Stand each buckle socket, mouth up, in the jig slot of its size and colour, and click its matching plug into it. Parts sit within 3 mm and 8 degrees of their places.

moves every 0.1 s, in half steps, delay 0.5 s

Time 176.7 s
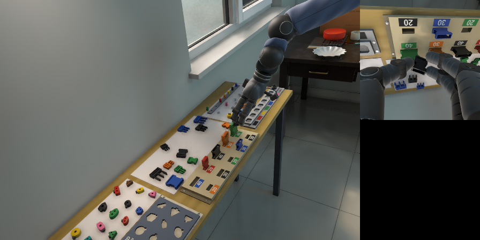C531 R541648472461592508447485417020t500478676i515519677m485522678e677530479

R500508496
R500506496
hold
hold
hold
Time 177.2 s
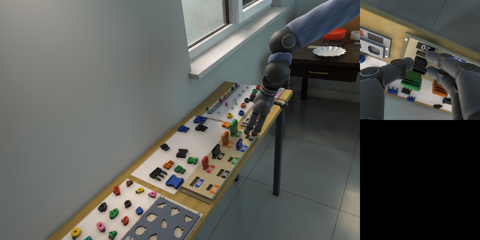C531 R549657470471593522468512406021t500478676i515519677m485522678e673535479

R502500498
R502504498500502500500
R502506498500502502500
R500506498
R500506498
R500506498
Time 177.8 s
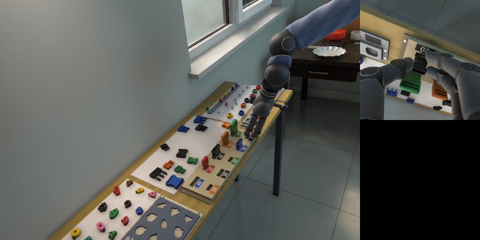C531 R549658470472593522467512406021t500477676i515519677m485522678e673536479

R502506498
R502504498
R500502498
R500500496
hold
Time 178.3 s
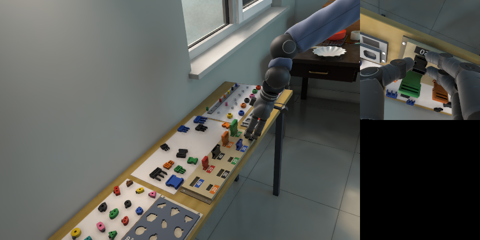C531 R549661470471593522466512407021t500477676i515519677m485522678e673537478

hold
hold
R500496498t500501500m500498500
R500494498t500501500m500499500
Rt500498500i500502500m500501500
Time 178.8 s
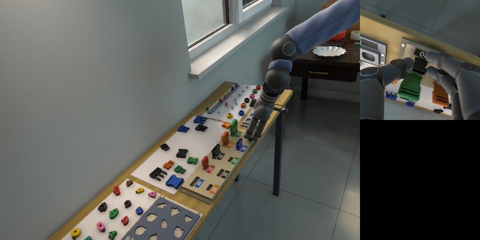C531 R549662470471593522467512406021t500478676i515519677m485522678e673537478

R500492498t500499500i500501500
R500484498t500498500i500502500m500501500
R500474498t500498500i500503500m500503500
R500462496500498498500t500489500i500512501m500511500
R492454494502494496500t500488500i500514501m500511500
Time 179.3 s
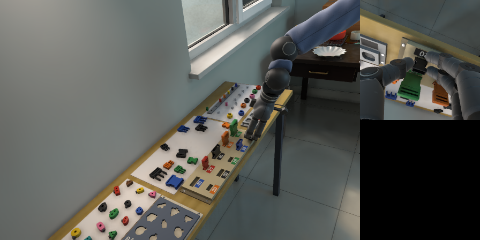C531 R549662470471593522467512406021t500477676i515519677m485523679e673537478

R468452489506476492500e468492511
R439460480509454484500e435506516
R409474471515430477500e395524516
R388488462517414471500
R380494461517406471500i500501500
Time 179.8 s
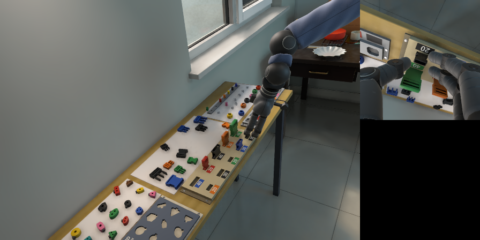C531 R549656470471593522468512406036t500469677i515527678m485530679e673535479

R380494461515402471500
R382498460515402473500
R382502460513404475500e348506490
R384510460511404478500
R386514462509406480500
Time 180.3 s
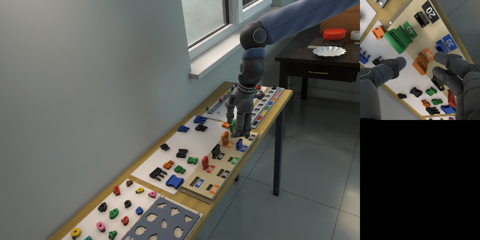C531 R528649463477596517528524407049t500463677i515535678m485535679e652539482

R391520464507408482500
R391520464505408484500
R393522464503410484500
R393522464501410486500
R392522462500410488500e362468441
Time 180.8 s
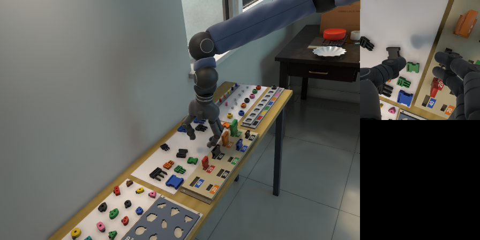C531 R496652453486598511594517471050t500463677i515535678m485535679e611543480

R392520462498410490500e363452435
R409512469498422492500
R439508478500446496500
R469502487500470500500
R492498494
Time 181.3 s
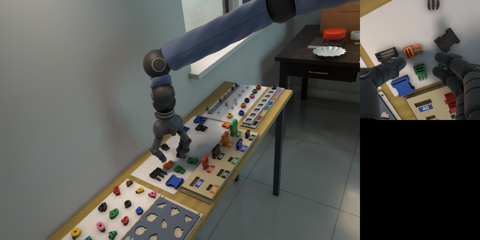C531 R466659444495600505585502553050t500463677i515535678m485535679e574542468

hold
hold
hold
R500498496
hold
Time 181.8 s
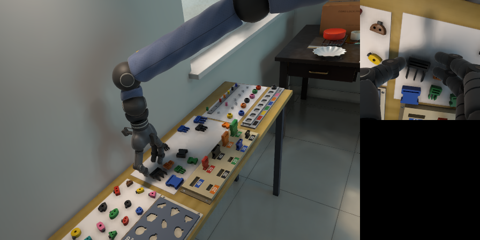C531 R448662438499600502546499589050t500463677i515535678m485535679e549534454

R502498498
R502498498
hold
hold
R502510496500500498500
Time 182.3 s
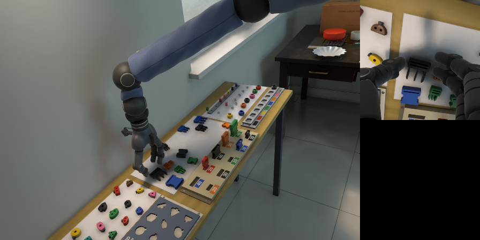C531 R448663438498600502546499589050t500463677i515535678m485535679e549534454

R504522496
R504522496
R502514498
R500508498
R500502498
Rm500501500
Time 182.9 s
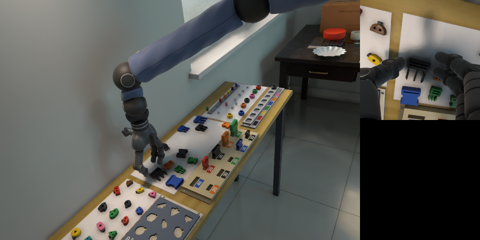C531 R449664438499600502547499588050t500463677i515535678m485535679e548535453

Rt500504500i500496500m500495500
Rt500505500i500495500
Ri500495500m500495500
Rt500500501i500495500m500499500
Rt500501500i500499500m500498500
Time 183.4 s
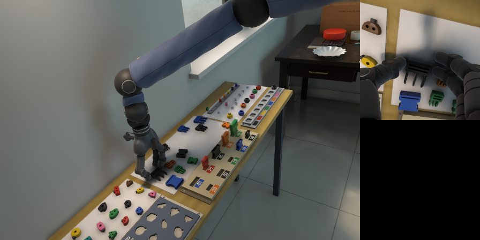C531 R449668438499600502547499588050t500463677i515535678m485535678e548537452

Rt500504499i500499500m500496499
hold
Rt500505499i500498499m500495499
R500500496
hold
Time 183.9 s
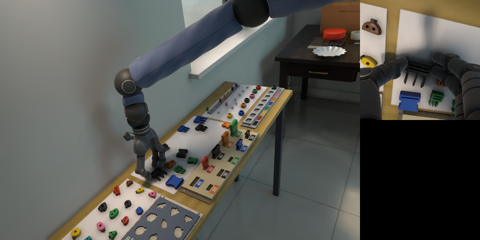C531 R449668438499600501547499588043t500466677i515530678m485533678e548537452

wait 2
R500496498
R502488498
R504480500500502500500
R516468511500516500500
R535462527500532500500
R560468548500554500500
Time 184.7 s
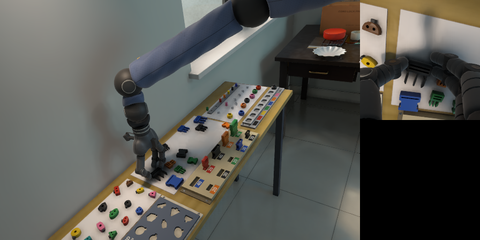C531 R449668438499600501547499588040t500467676i515528677m485532678e548537452

R576480563498570500500
R587490575498580500500
R589494577500584498500
R591498575500584498500
R587498573500584498500e577502535
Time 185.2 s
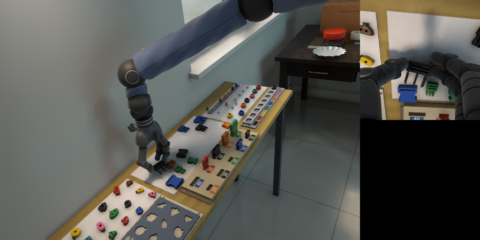C531 R454661442499600502561499579040t500468676i515528677m485533678e553535456

R585504571500580498500e569492531
R575512565500572500500e561500524
R556522546500554500500
R535526527500534498500
R514524509
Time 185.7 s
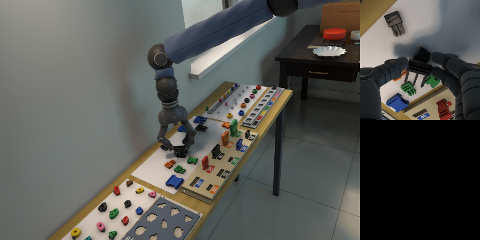C531 R477660463500600501599499514040t500468676i515528677m485533678e577538470

R504518502502504500500
hold
hold
R502496498
hold
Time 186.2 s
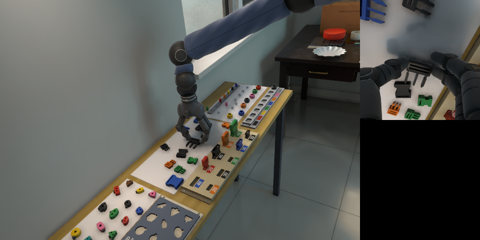C531 R493666477502600500593498464040t500468676i515528677m485533678e592539476

Rt500502499m500496499
Rt500501500m500499500
R500494496t500499500i500501500m500501500
Rt500498500i500503500m500502500
R500492498500502500500t500497500i500504500m500503500
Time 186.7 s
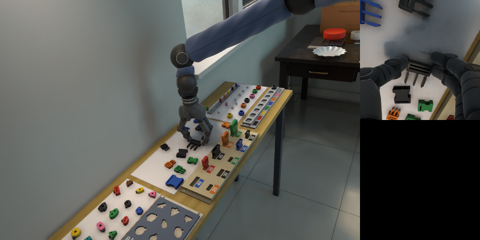C531 R493668477501600501593499464040t500468676i515528677m485533678e592540476

R500484498496512502500t500496500i500505500m500504500
R500474498492528504500t500496500i500506501
R502458498484554509500i500506501
R504446496476578509500t500501500i500502501m500498500
R504438496468592507500t500501500
R502440496464596503500
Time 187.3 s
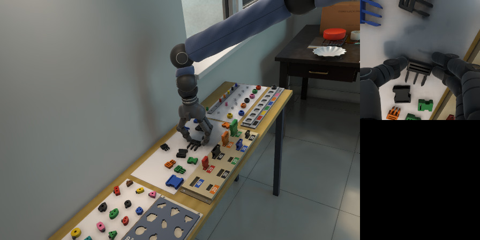C531 R493667477501600501593499463045t500465677i515530677m485535678e592540476

R502450498460596500500
R502464498456596496500
R502480498454594490500
R504494498449592486500
R504506498445588480500e520540487
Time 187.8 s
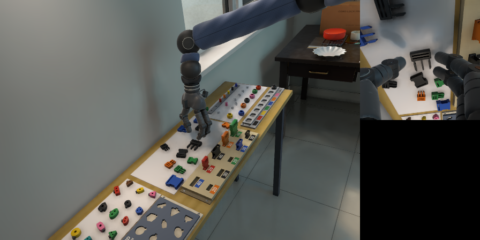C531 R492656476491599486559493420051t500463677i515536678m485536679e604541479

R504516500443584476500
R502526498441582472500
R504536496439580468500
R504540496437574464500e485542477
R504542496435570462500e471534481
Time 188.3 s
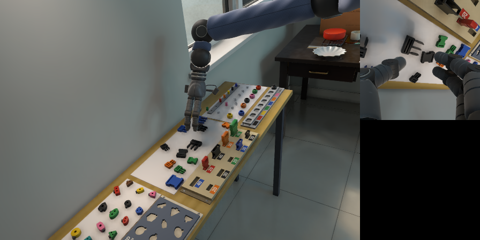C531 R492648476474589462475456414050t500463677i515535678m485536678e617549479

R502540496434564460500e459524482
R502538496439554462500e451518484
R500526498455538472500e454508488
R502516498471522481500e464500489
R502504496488510490500
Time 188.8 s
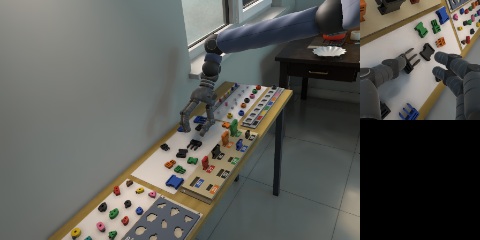C531 R493656475460571442417445489050t500463677i515535678m485535678e618562473

hold
R502496496500500500500
hold
hold
R502504496
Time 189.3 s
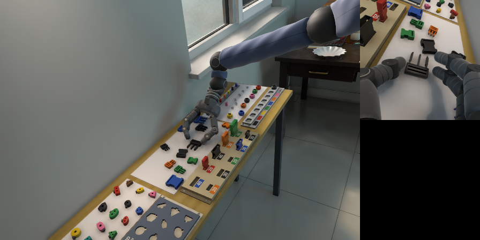C531 R493664475451553431413481546050t500463677i515535678m485535678e611565470

R502512496
R502512496
R502506496
hold
R502500496502498500500
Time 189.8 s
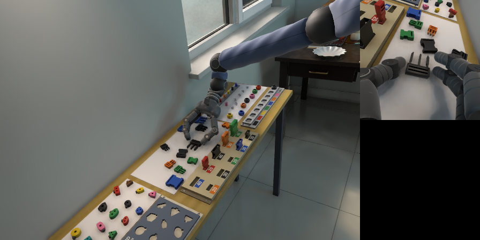C531 R493665475451553430414483548050t500463677i515535678m485535678e610566470

hold
Rt500504501i500495500m500495500
Rt500505500m500494500
Rt500505500i500495500m500494500
Rt500501499i500499499m500498499
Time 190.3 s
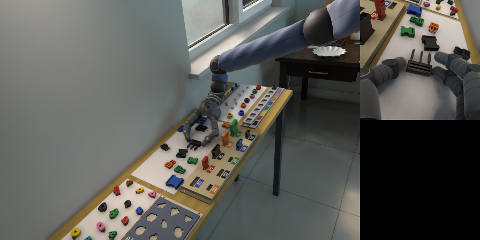C531 R493667475451553430414483547049t500463676i515535678m485535678e608566469

Rt500504499i500498499m500496499
Rt500505498i500498499
Rm500495499
Rt500505499i500498500
hold
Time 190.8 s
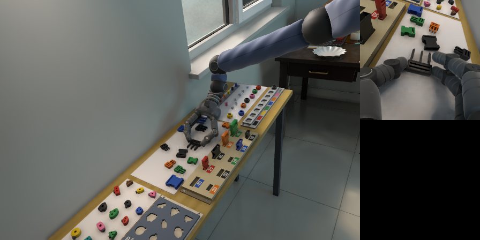C531 R493667476452553430413483547043t500466677i515530678m485532679e607566469

hold
R500496494
R500494494
R502486494
R504476494502500502500
R508458490512496506500
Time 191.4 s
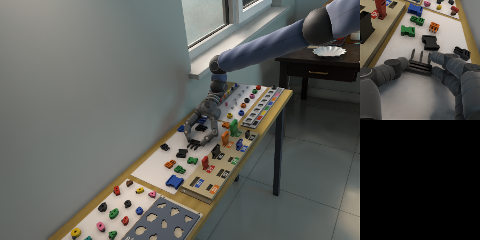C531 R493668476452553430413482546040t500467676i515528677m485532678e607566469

R511442484524492511500
R517434473537486517500e601492512
R521434467547482520500e602504504
R525436465557478522500e598496504
R525440465563474522500
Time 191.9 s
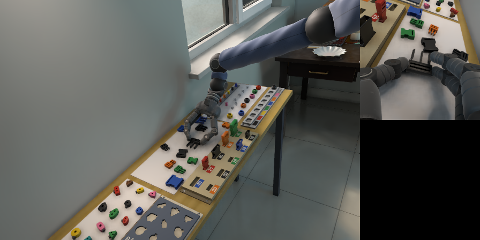C531 R493665475452554431413481546040t500467676i515527677m485532678e610566470

R525454463565470520500
R526474459565466516500
R526490457565464514500
R526494459562464510500
R526496459564464506500
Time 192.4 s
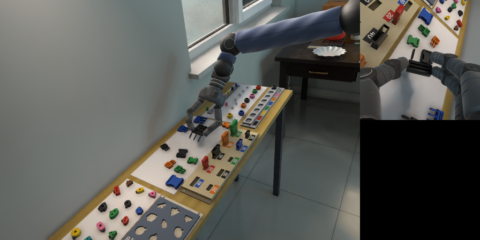C531 R498648468451571450414452517040t500467676i515527677m485532678e638564474

R524496457564462502500
R526496457564462498500
R524496459564462494500
R525498461562464492500
R523498463558466490500
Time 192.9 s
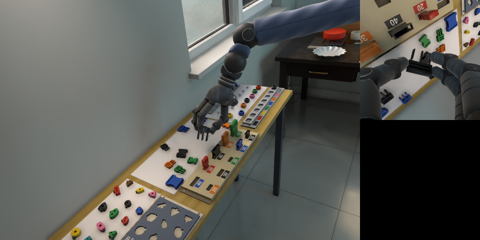C531 R505644459451586483425449457040t500467676i515527677m485532678e654555476

R517498469546474488500
R511498480530484491500e476506499
R504502488514494495500t500503500m500494498
R502506496506498498500
R502510498
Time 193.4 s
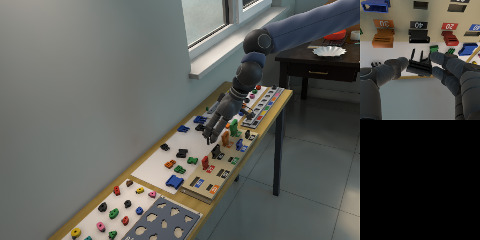C531 R512644450454587518449490415040t500468676i515527677m485532678e654554476

R500506498
R500502498t500505499i500499500m500494499
hold
hold
hold
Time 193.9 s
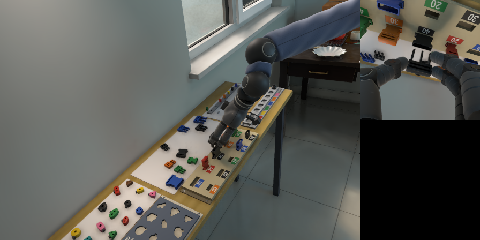C531 R514645446456585530459510410040t500467677i515527677m485532678e650557476

hold
Rt500504499i500501500
Rt500502499i500502500m500495499
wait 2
Rt500503499
Rt500504499i500499500m500494499
Rt500506499i500497500m500493499
R502500498502502498500t500511498i500494499m500489498
R502504498t500514496i500492498m500486496
R500508496t500512497i500495498m500486496
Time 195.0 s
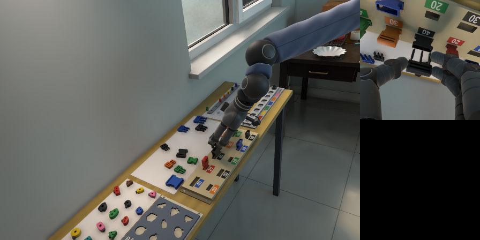C531 R514646447456585530458510410041t500467676i515528677m485532678e650557476

R500508496t500507498i500499500m500487497
R500506496t500504499i500504501m500489497
R500506496
R500506496
R500508496m500490498
R502508498
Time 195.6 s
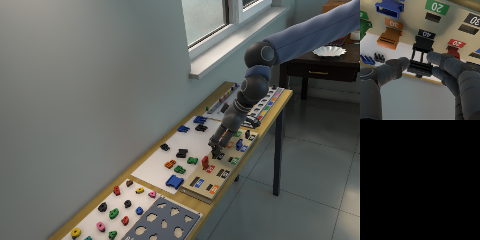C531 R515648447457585531458511410035t500470676i515521675m485533679e649558475

R502508498
R500508496
R500508496
R500508496
R502508498
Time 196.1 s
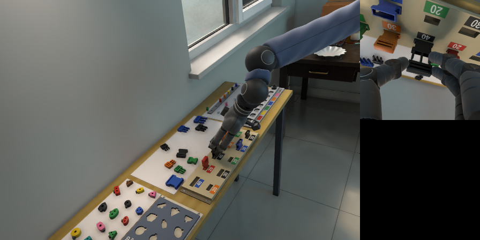C531 R514651447457585531458511410038t500468676i515524677m485532678e649559475

R502508498
R500506498
R500506496
R500508496
R500508498
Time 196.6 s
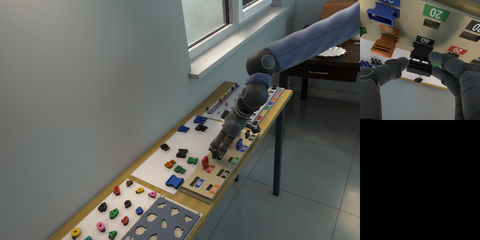C531 R514654447457585531458511410038t500468676i515524677m485532678e650561474

R500508498
R500496498t500507499i500499500m500490498
R502494496t500508499i500498500m500489498
hold
Rt500508498
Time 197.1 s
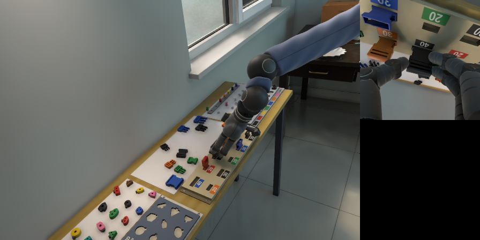C531 R514657447457585531458511410038t500468676i515524677m485532678e650562473

R500496498
hold
Rt500506499i500502501m500491498
R500500496
R500504496
Rt500507498m500490497
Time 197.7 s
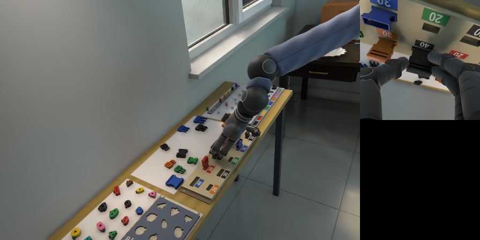C531 R515657447457585531458511410037t500468677i515523676m485532679e650562473

R502502498t500509497i500499499m500490497
Rt500510497i500497499m500489497
Rt500511497i500497499m500487497
Rt500509498m500490498
R500500496t500503499i500501500m500496499
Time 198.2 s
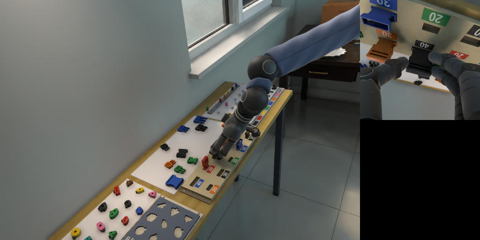C531 R514657447457585531457511410038t500468677i515524677m485532678e650562473

R500498496t500499500i500503500m500501500
Rt500498500i500504500m500502500
R500496496t500497500i500505500m500503500
R502486496t500496500i500505501m500504500
R502474498m500502500
R502462502500502500500t500499500i500505501m500500499
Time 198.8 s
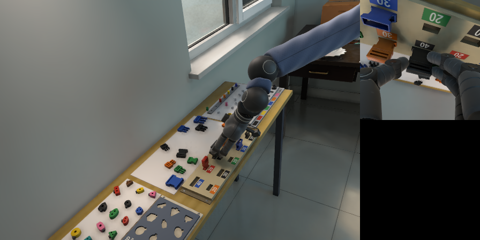C531 R514657447457585531457511410037t500468676i515522676m485532678e651562473

R500452506498504498500i500506501m500499500
R503450524492510496500
R510458548484518495500t500504500i500496500m500497500
R517474577476528491500t500510500i500495500m500490500
R520492599469538487500t500505500m500495500
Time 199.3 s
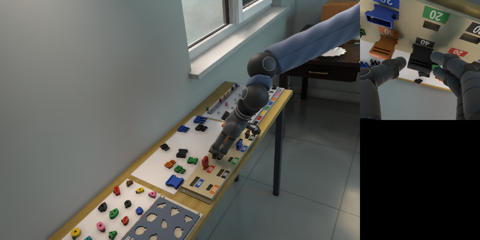C531 R515654447457585531457511410047t500463676i515529677m485536678e650561474

R522512609467542485500t500505500i500496500m500495500e482476511
R522526609469544483500t500501500i500499500m500499500
R522538609473546481500t500506498i500497499m500496499
R524548607475546479500t500501500i500499500m500499500
R522550599479542481500t500505499i500496499m500496499e436488508
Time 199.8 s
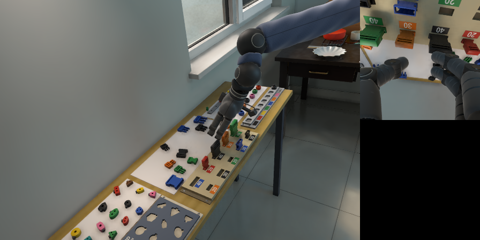C531 R517645460466591525443501418038t500469677i515529678m485530678e649555477

R519546589483538483500t500499501i500499501m500499501e431462517
R513532566489528486500t500503500i500498500m500498500e436466512
R510518540494518490500t500498501i500501501m500500501e456480506
R505508516e474490503
R502500502502502498500
